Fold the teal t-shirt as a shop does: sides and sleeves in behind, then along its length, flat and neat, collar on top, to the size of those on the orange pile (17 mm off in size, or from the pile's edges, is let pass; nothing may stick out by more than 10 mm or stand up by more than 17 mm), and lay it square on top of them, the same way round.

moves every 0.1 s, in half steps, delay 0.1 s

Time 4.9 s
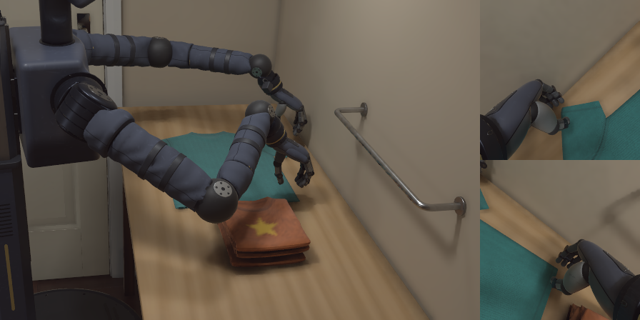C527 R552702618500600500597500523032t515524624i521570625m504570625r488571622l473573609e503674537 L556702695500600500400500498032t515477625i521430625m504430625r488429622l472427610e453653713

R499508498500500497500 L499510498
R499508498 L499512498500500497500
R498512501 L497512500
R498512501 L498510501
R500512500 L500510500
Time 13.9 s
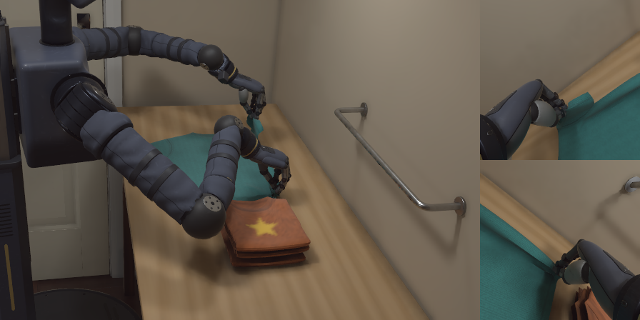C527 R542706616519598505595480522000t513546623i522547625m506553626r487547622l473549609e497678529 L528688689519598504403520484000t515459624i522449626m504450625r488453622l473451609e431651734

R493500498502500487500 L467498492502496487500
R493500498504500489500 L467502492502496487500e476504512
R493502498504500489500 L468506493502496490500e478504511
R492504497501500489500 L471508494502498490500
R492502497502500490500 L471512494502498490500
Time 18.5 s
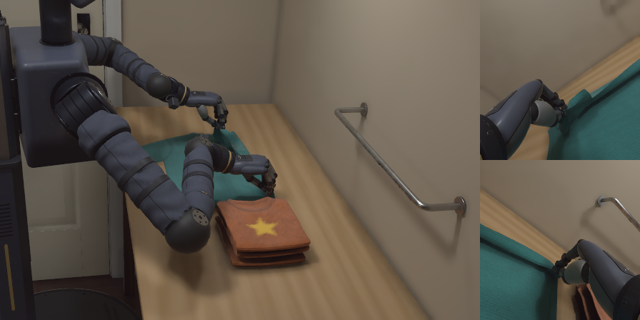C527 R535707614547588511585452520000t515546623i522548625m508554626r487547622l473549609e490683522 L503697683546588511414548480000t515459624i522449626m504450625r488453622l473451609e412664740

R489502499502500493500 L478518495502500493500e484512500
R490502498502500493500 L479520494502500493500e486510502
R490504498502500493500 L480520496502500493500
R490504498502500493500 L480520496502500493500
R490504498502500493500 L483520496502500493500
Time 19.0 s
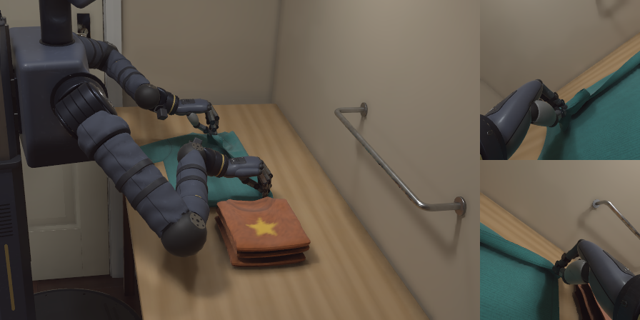C527 R533708613552584513582446519000t515546623i522548625m508554626r487547622l473549609e488685521 L497702682552584512418554481000t515459624i522449626m504450625r488453622l473451609e408668740

R493504498502500493500 L486520496500500494500
R495504497500500494500 L490518498500500494500
R496504498500500494500 L492516499500500494500
R494502500 L493514498502500496500
L496508498
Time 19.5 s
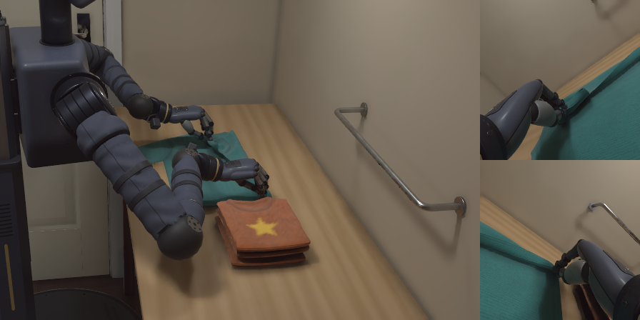C527 R531709613557581514579442518000t514546623i522548625m508554626r487547622l473549609e486686520 L494706681557581513421558481000t515459624i522449626m504450625r488453622l473451609e404672739

hold
hold
R499500498 L501502502
L504504502
R496502498499500498500 L507504502
R496502498 L510504502
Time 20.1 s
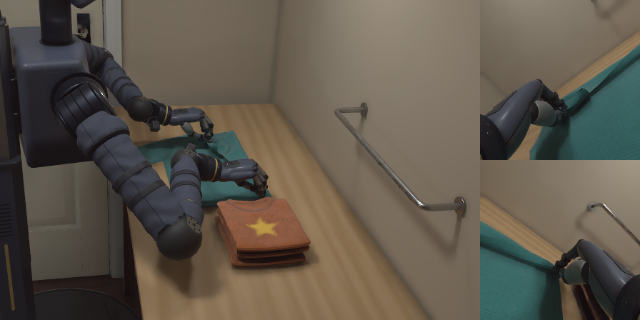C527 R531709612557581514579441518000t514546623i522548625m508554626r487547622l473549609e486686520 L494707681557581514421559481000t515459624i522449626m504450625r488453622l473451609e404673739

R496502498 L508506503
R496500498 L507506502
hold
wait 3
Rt506534478i496480489m497486492r500502500l499501500 Lt506463479i496524488m501511494r500498500l499498501
R497498500t503515491i499496497m497496496r500508500l498509501 L497498500t503482491i498508496m500500497r499492500l498491501
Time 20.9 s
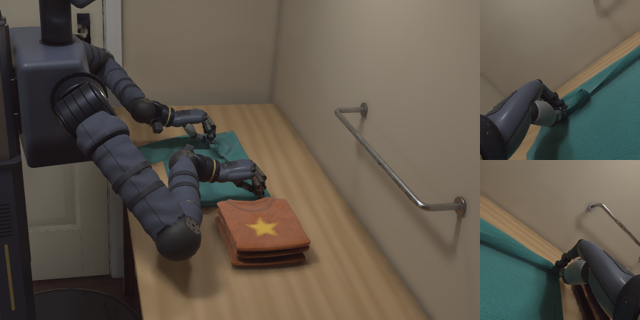C527 R530709612557581513579441519000t514546623i522548625m508554626r487547622l473549609e486687519 L496709682557581514421559482000t515459624i522449626m504450625r488453622l473451609e404673738

Rt501490500i499512500m497508499r500516500l499515501 L496498498t501506499i499489500m499487500r499482500l499484501
R496498498t500480502i499514500m497512500r500518500l500518500 L496498498t500515501i499486500m498486500r500485500l500482500
R496498498t501476503i500518501m498514500l501510499 L496498498t500518501i499482499m498484500r501491499l501490500
R496498498t501483502i499513500m498509500l501507499 L494498500t500513502i499490499m499491500r501493500l501493499
R496498498t500495500i499506500m499503500 L494498500t500504500i500497499m500496500
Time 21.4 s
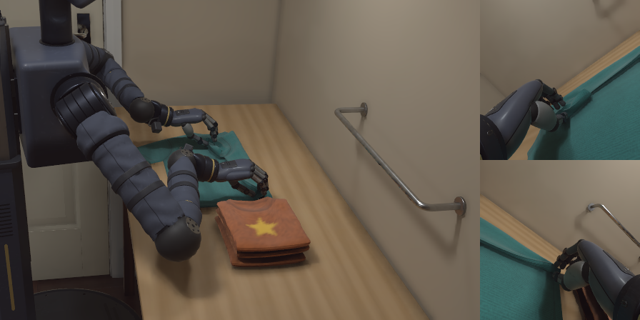C527 R529709612557581513579441519017t515531624i522562625m505565625r487565622l472567610e485687519 L495708682557581514421559481019t515470624i521435626m504436625r487437622l472433610e404673738

R494498500i499501500
L497498500t500499500m500501500r500499500
R497500500 L497498500m500501500
hold
hold
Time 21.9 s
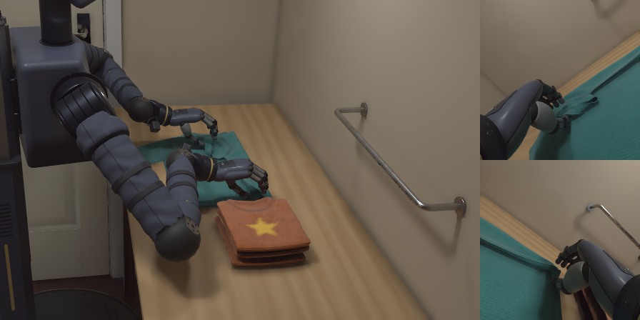C527 R528709612557581513579441519027t515526624i521568625m504568625r487567622l472570609e485687519 L494708682557581514421559481027t515474624i521432625m504432625r488432622l472430609e403673738

hold
R503496500498502507500t500491500i500509500m500509500r500510500l500509500 L503498500498500507500t500509500i500492500m500491500r500491500l500491500
R504492502497502515500 L503494500496500514500
R505490503496500520500 L506490500494500521500e519474507
R505490503494500524500 L506490500494500524500e524470506
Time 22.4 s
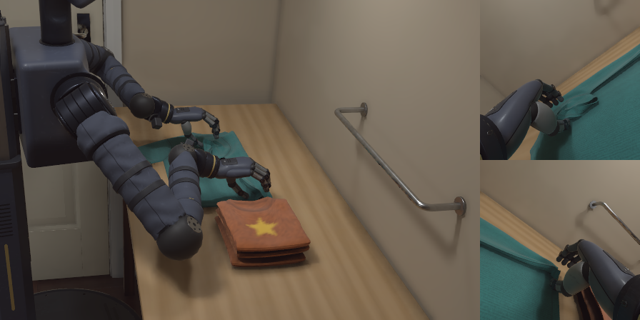C527 R528708612551585512583447519042t515519624i521575625m504575625r487576622l472577609e486686520 L494707682551585512417553480041t515481624i521425625m504425625r488424622l472422609e404672739

R507490502494500526500l500501500 L506490500494500526500e525470505
R508490503494500529500 L507492502494500529500e527472503
R508490503493500532500 L507492502492500531500e528470502
R510490505493500532500 L508492501492500531500
R511492504493500532500e525478520 L508494501493500532500
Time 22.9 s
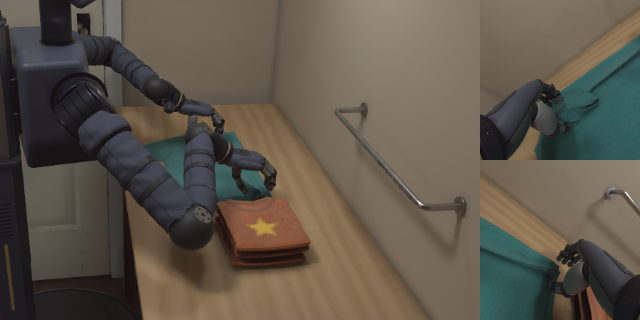C527 R529706613527596506594472521045t515517624i521577625m504577625r487577622l472579609e492683524 L495706682528596506407528478044t515483624i521424625m504424625r488423622l472421609e411664740

R508494503492500533500 L510494502493500532500
R508496503492500531500 L508496501493500532500
R508498503494498529500 L507498502492500531500
R508498503495498528500 L507500502492500528500
R508498503494500526500 L507500502492500525500
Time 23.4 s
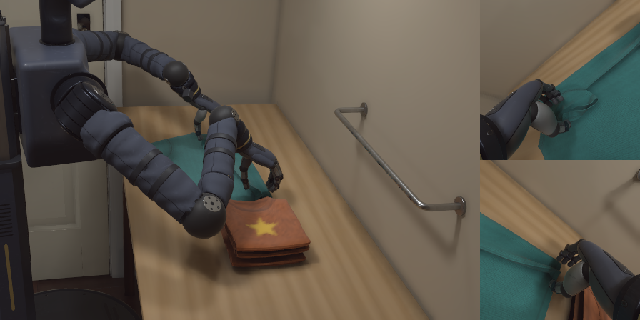C527 R531705613499600500597501523045t515517624i521577625m504577625r487577622l472579609e498678529 L496705682499600499403499477044t515483624i521424625m504424625r488423622l472421609e419658739

R507500502494500521500 L506500500495502522500
R504500502496500517500 L504502502497500518500
R503500500498500510500 L503500500498500510500
hold
hold
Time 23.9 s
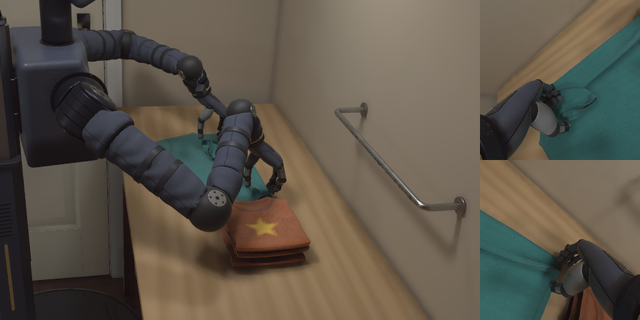C527 R532705614483598496596517523045t515517624i521577625m504577625r487577622l472579609e500677534 L497705682483598495404483477044t515483624i521424625m504424625r488423622l472421609e424656737

hold
R500506500 L497508500
R500514500 L496514498
R497516500 L496516498
R496514498 L496516498
R493510498 L492514497
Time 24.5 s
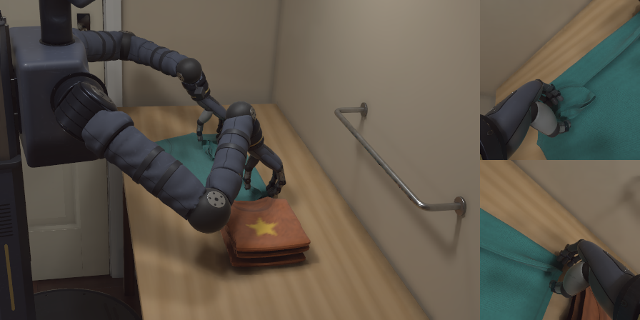C527 R531707614483599496596517522045t515517624i521577625m504577625r487577622l472579609e500678534 L496707682483599496404483478044t515483624i521424625m504424625r488423622l472421609e424657737

R490508495 L489508496e497496503
R488506495 L486504496
R488504495 L483502496
R486502496 L483500496
R485502497 L483500496
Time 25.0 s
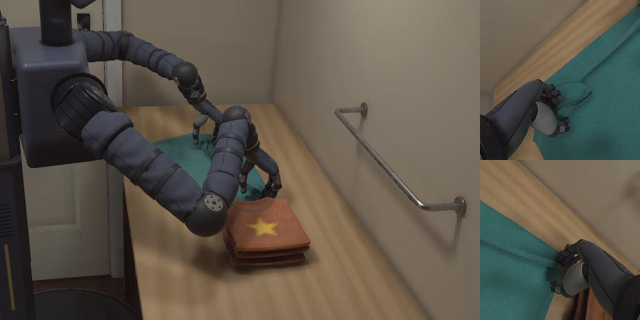C527 R529709613483599496596517523045t515517624i521577625m504577625r487577622l472579609e498679532 L493710681484599496404483478044t515483624i521424625m504424625r488423622l472421609e422657738

R485500497 L483500496
R486500496 L483500496
R486500496 L483500496
R485500497 L483500496
R483500496 L485500497501500502500
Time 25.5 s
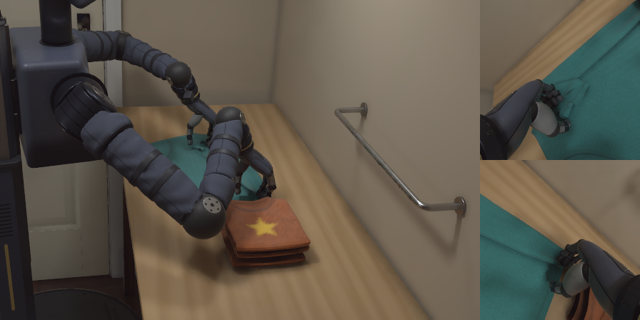C527 R525710612484599496596517522045t515517624i521577625m504577625r487577622l472579609e497680531 L489710680484599496404483478044t515483624i521424625m504424625r488423622l472421609e420658738

R485502495 L483500496
R486500496 L483500496
R487500498 L485500497
R492500499 L490500498
hold
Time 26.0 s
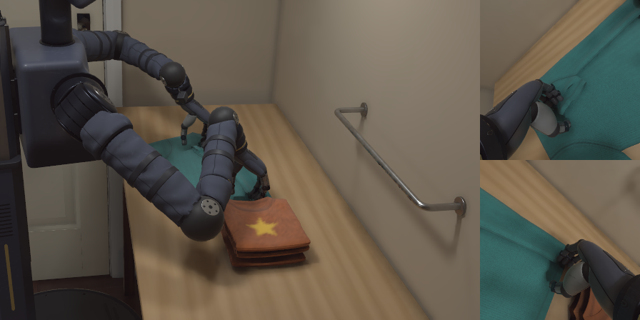C527 R521710611483599496596517522045t515517624i521577625m504577625r487577622l472579609e497680529 L485710679483599496404483477044t515483624i521424625m504424625r488423622l472421609e418658739

hold
hold
hold
R497496500 L501494502500498497500t500508500i500491500m500491500r500492500l500491500
R497492500 L503490500502498496500t500514500i500485501m500483500r500486500l500487499
R497490500 L506486500502496493500m500486500
